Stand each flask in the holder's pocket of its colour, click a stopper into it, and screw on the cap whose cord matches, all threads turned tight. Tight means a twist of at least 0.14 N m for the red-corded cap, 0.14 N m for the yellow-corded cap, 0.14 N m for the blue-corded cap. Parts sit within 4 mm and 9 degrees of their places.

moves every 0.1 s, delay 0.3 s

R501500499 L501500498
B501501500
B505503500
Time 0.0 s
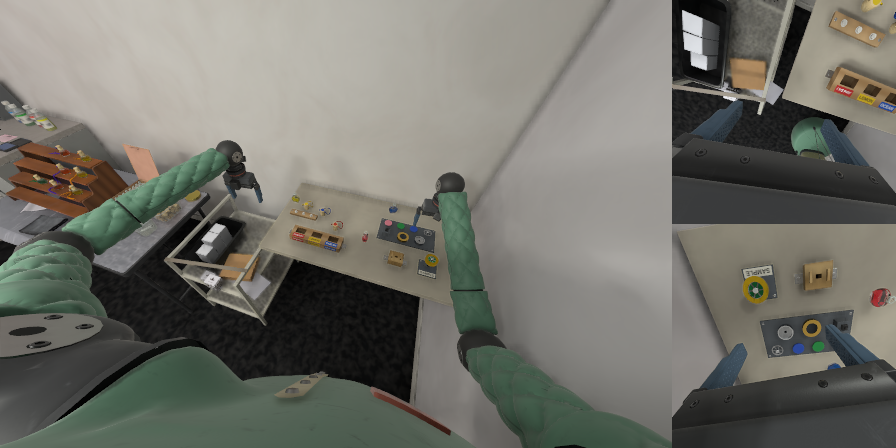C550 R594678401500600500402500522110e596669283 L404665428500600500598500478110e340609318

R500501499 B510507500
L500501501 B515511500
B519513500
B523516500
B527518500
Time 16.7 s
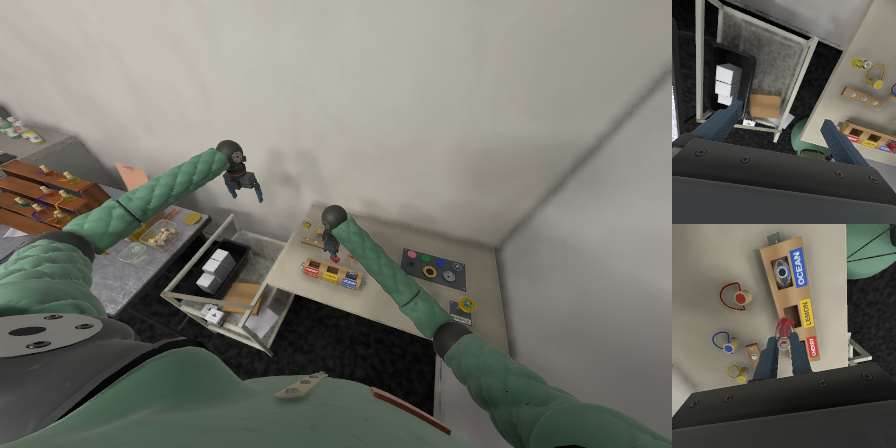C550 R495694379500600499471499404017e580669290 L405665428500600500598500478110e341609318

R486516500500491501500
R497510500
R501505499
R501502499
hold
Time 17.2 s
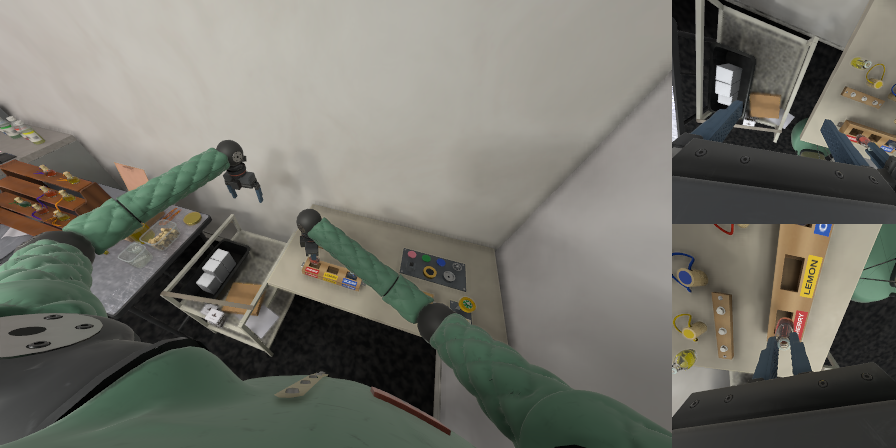C550 R476701380500600500509500400017e572664299 L405665428500600500598500478110e341609318

hold
hold
hold
hold
R501504499
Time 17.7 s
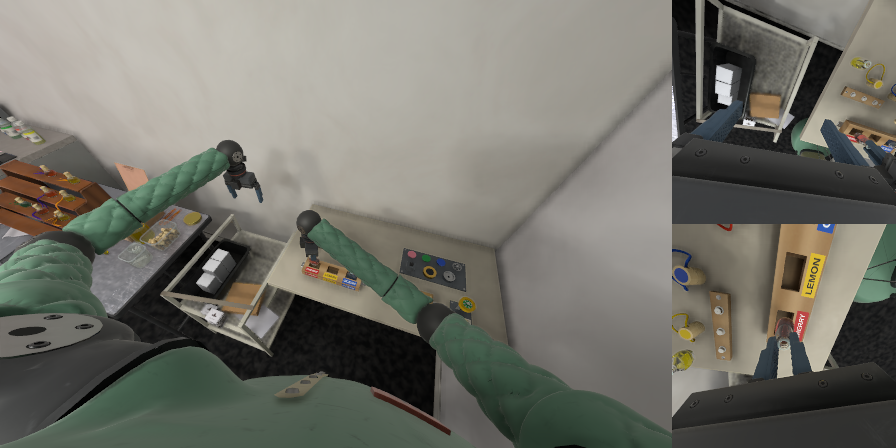C550 R475703381500600500509500400017e571664299 L405665428500600500598500478110e341610318

R500509499501499500500
R500514499
R500517499
R500517499
R500514498
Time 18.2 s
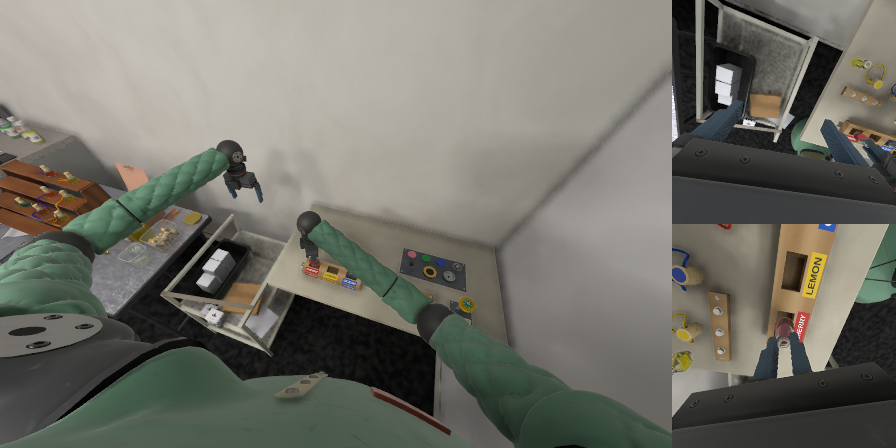C550 R475704381500600500509500400017e571664299 L405665428500600500598500478110e341610318

R501509498
R501506499
hold
hold
R501500499500500501519
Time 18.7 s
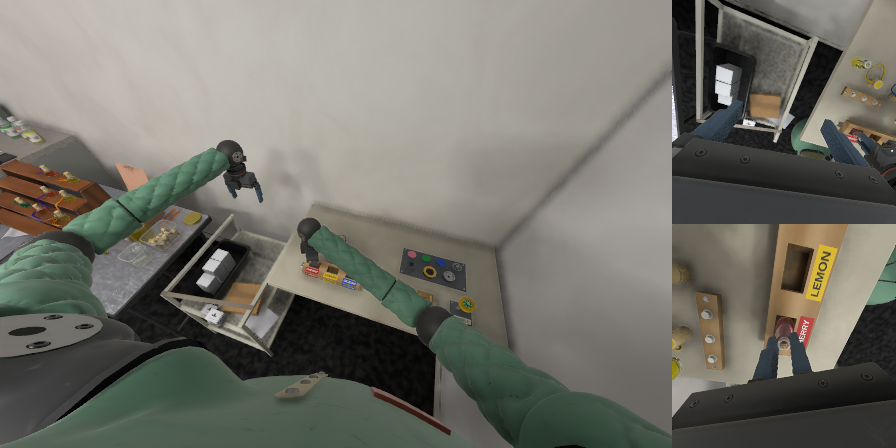C550 R475712381500600500509500400017e571665297 L405665428500600500598500478110e341610318

hold
hold
hold
hold
hold
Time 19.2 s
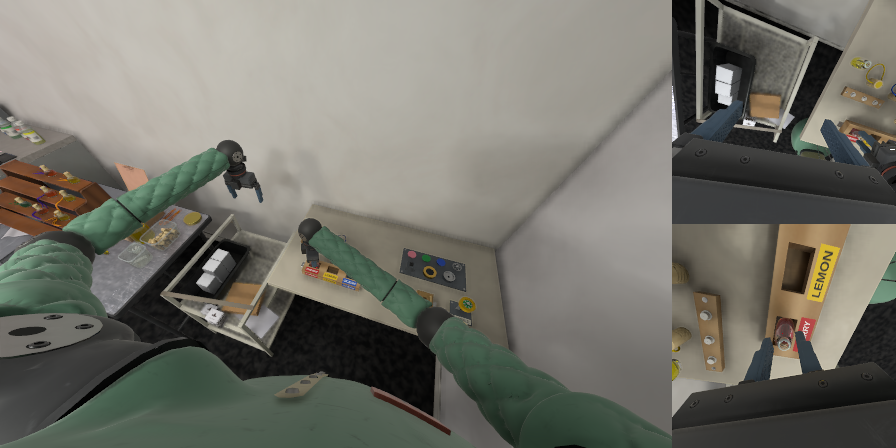C550 R475713381499600500509500400036e571665297 L405665428500600500598500478110e341610318

R500493499 L507504500500500500460
R503485500 L515510502500500500460
R514482505 L527519505500500500460
R526482511 L538527508500500500460
R540483518e518492508 L547533510500500500472
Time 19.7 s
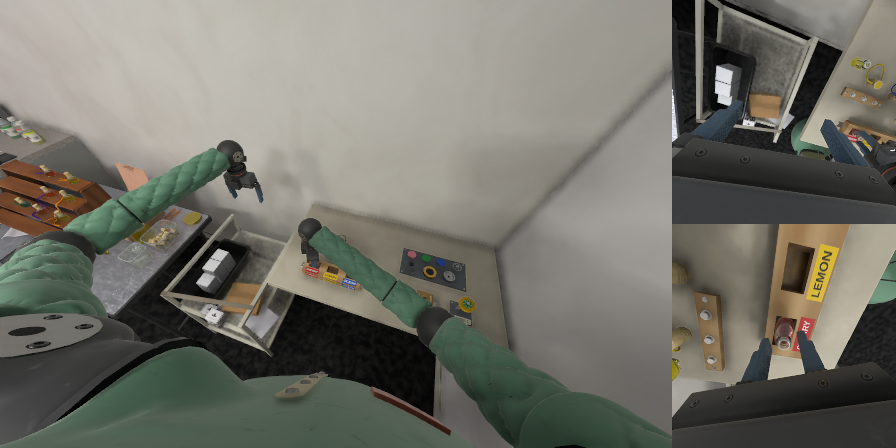C550 R475712381500600500509500400036e571665297 L406665428500600500598500478109e342610319

R551485523 L550535510501500501500
R556487524 L551536510
R557488525 L551537510
R556488525 L551537510
R555488525500500499500 L550535510
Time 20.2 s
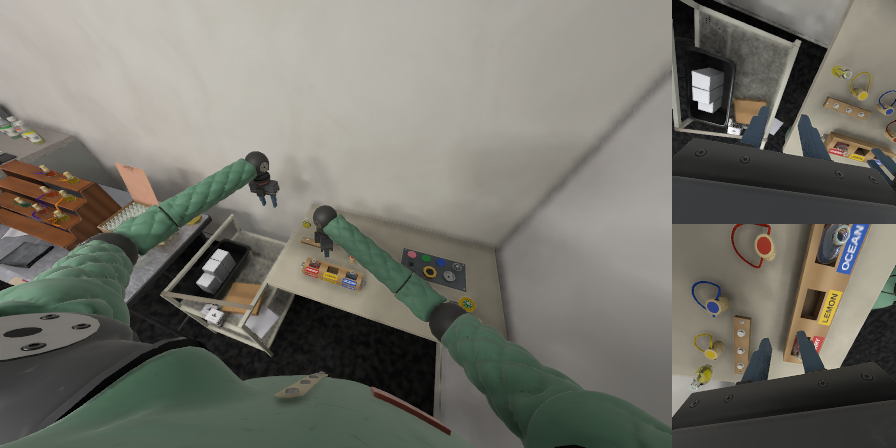C550 R491702389499600500509500400036e581662299 L427681433500600499598500478042e357623328

R556489525 L544531509
R556489525 L535525507
R555489524 L522516504
R556488524 L513508501
R556489524 L505503499
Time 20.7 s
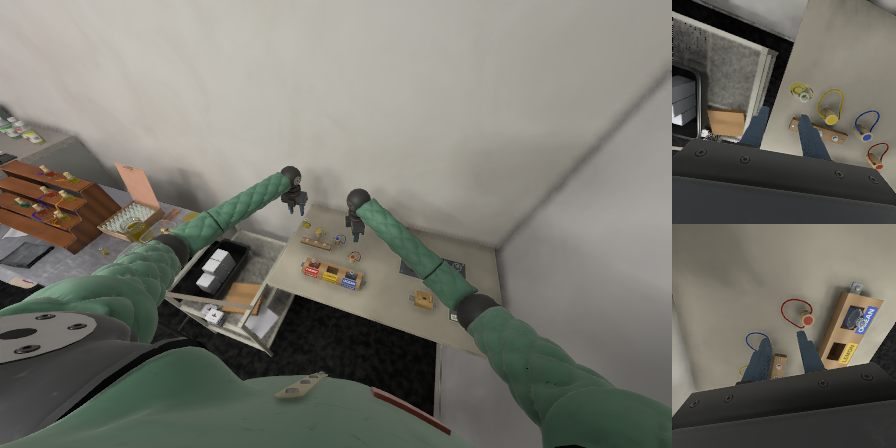C550 R522696403500600500509500400036e598655302 L453701439500600499598500478042e380635336

R554489524 L502501499
R547490521
R539492517
R525496510
R513497505
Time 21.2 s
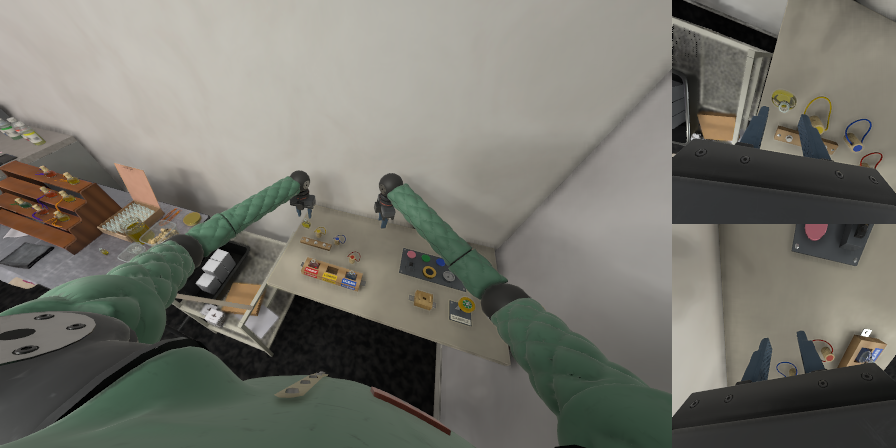C550 R552689418500600500509500400036e611646306 L459706441500600500598500478042e386637338

R506499502
R503500500
hold
hold
hold
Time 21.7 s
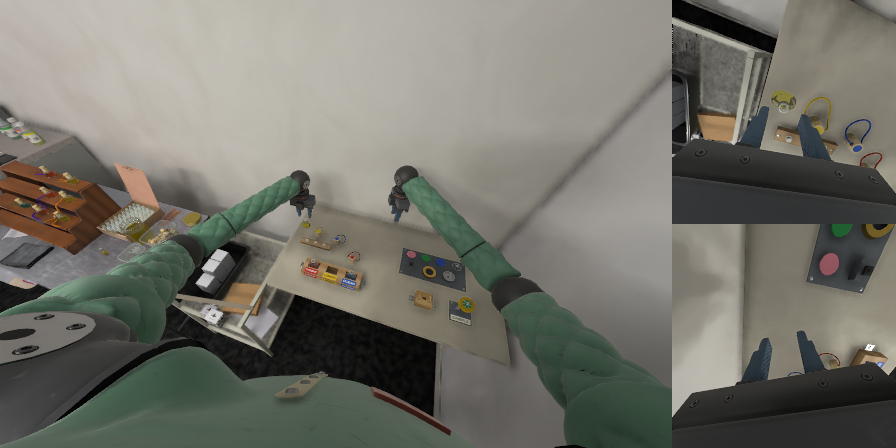C550 R564687424500600500509500400036e615641307 L459705441500600500598500478042e385637338

R500500498
hold
L501500498
hold
L501499498
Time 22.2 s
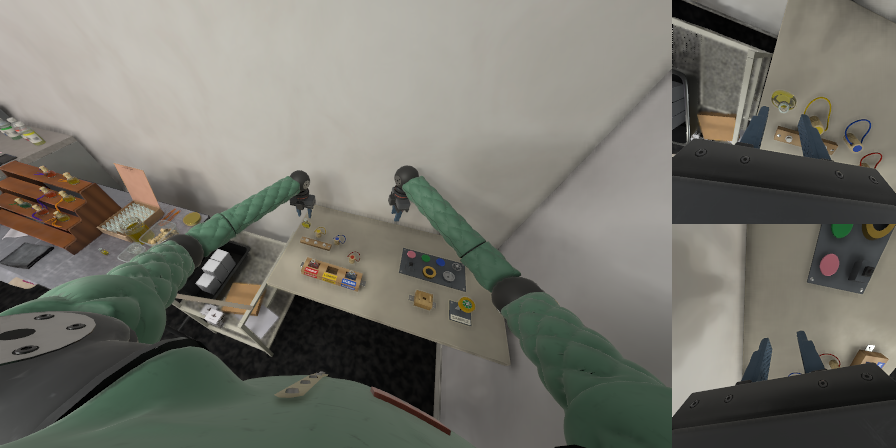C550 R564687424500600500509500400036e615641307 L459705441500600500598500478042e385637338

hold
hold
L500504499
L500508499e509499506
L501512499
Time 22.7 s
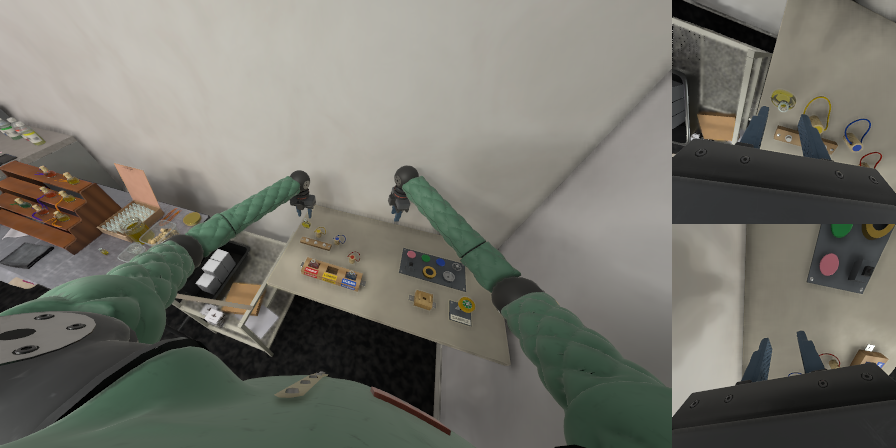C550 R564687424500600500509500400036e616641307 L459705441500600500598500478042e385637338

L501513500
L501515498
L500512499
L500508499
L501505499
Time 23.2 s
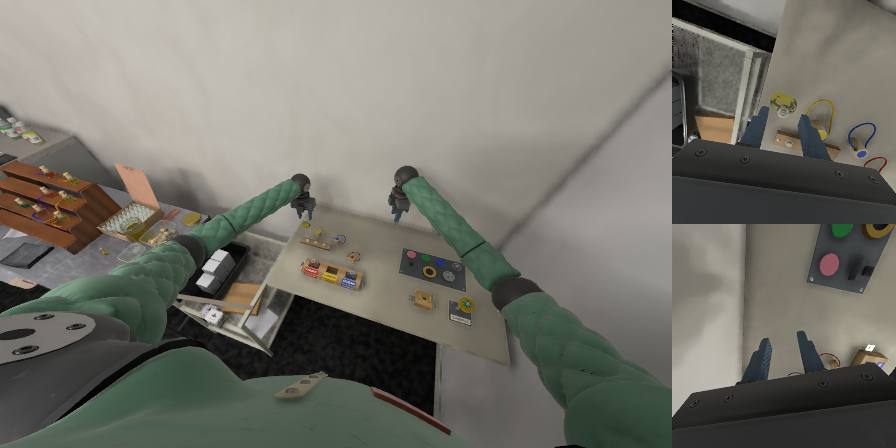C550 R564687424500600500509500400036e616641307 L459710441500600500598500478042e387638338

hold
hold
L500500498500500500460
L500500498500500500460
L501499499500500500460
